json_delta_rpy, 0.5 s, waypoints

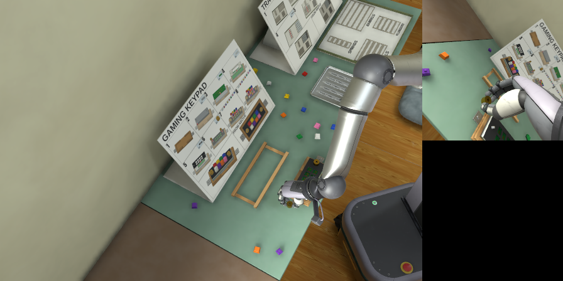R 540 7 72, 0 1 -100, 75 -66 0, 12, tips 13 27 104, 20 52 106, 5 50 105, -8 36 48. Base. Camera 776 497 1312, -5 -53 -85, -96 25 -10

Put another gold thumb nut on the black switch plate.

{"arm": {"position": {"x": -54.7, "y": -43.7, "z": -16.0}, "rotation": {"roll": -0.3, "pitch": 0.1, "yaw": -4.7}, "grip": 0.00, "thumb": {"thumb_x": -0.1, "thumb_y": 7.9, "thumb_z": -2.0}, "index": {"index_x": -1.0, "index_y": -6.1, "index_z": -2.0}, "middle": {"middle_x": 0.8, "middle_y": -2.0, "middle_z": -1.2}, "ring": {"ring_x": 0.0, "ring_y": 0.7, "ring_z": -1.7}}}
